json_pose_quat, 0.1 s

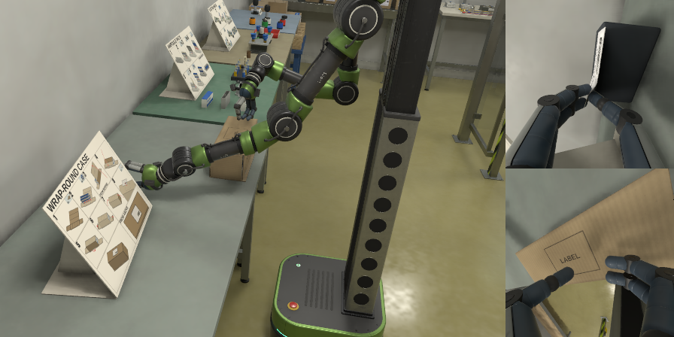R 445 -55 145, 11 32 -94, -31 -89 -34, 40, tips 0 -29 129, 12 28 131, -12 28 131. L 782 362 82, 100 7 -1, -1 0 -100, 0, tips 0 6 146, 12 -6 147, -12 -10 147. Base. Camera 162 1673 908, 11 -87 -49, -98 -16 6
{"right": {"position": [0.445, -0.055, 0.145], "rotation": [0.172, -0.971, 0.165, -0.030], "gripper": 0.040, "thumb": [0.000, -0.029, 0.129], "index": [0.012, 0.028, 0.131], "middle": [-0.012, 0.028, 0.131]}, "left": {"position": [0.782, 0.362, 0.082], "rotation": [0.517, -0.519, 0.483, -0.479], "gripper": 0.000, "thumb": [0.000, 0.006, 0.146], "index": [0.012, -0.006, 0.147], "middle": [-0.012, -0.010, 0.147]}, "base": [0.000, 0.000, 0.000]}

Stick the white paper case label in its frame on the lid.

{"right": {"position": [0.444, -0.055, 0.146]}, "left": {"position": [0.782, 0.363, 0.084], "rotation": [0.518, -0.519, 0.481, -0.480], "thumb": [0.000, -0.007, 0.140], "index": [0.012, 0.000, 0.144], "middle": [-0.012, -0.001, 0.143]}}
